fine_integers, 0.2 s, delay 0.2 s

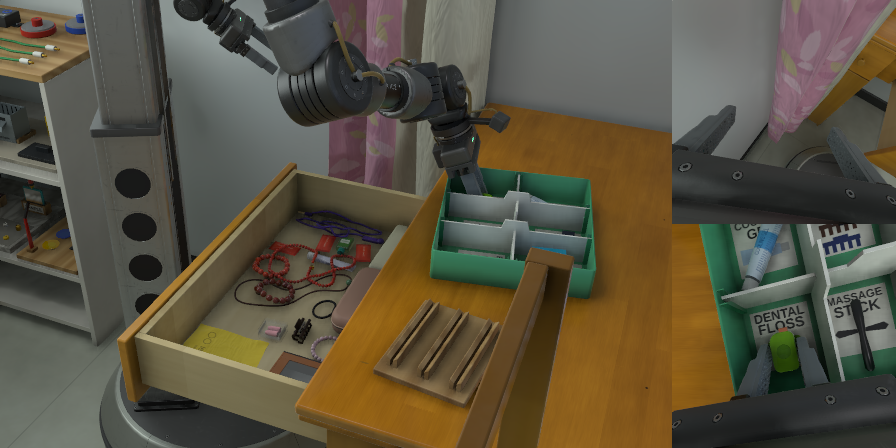R 484 -161 782, 39 -12 -91, -29 -96 0, 31. L 129 364 839, 77 -4 -64, -6 -100 -2, 110. Base. Camera 149 -1378 1526, 6 84 -54, 100 -7 0
48417,-16106,78233,29787,-4411,6352,3097,12948,36356,83904,28291,-1005,13364,11000,0,0,0

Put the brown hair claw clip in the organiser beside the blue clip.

48428,-16084,79194,29791,-4409,6355,4004,12962,36352,83908,28293,-1007,13365,11000,2,-1,3
